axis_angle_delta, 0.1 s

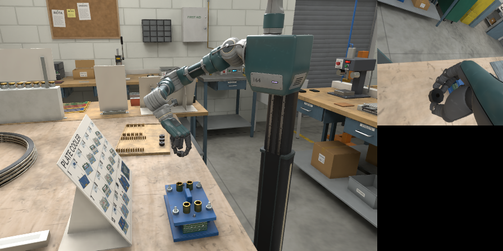R 389 -169 114, 2 1 -100, -20 98 0, 23, tips 14 27 125, 25 64 126, 6 65 125, -10 41 59, -22 40 54. Base. Camera 1042 529 545, -67 -67 -32, -71 71 0

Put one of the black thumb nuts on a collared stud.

position: 2.2 5.1 0.4; rotation: 0.01 -0.16 0.99 3.0; gripper: 0.9; thumb: 0.1 0.7 -0.2; index: -0.1 -0.4 -0.1; middle: 0.0 -0.1 0.0; ring: 0.0 -0.1 0.1; little: 0.0 0.0 0.0
base: 0.0 0.0 0.0
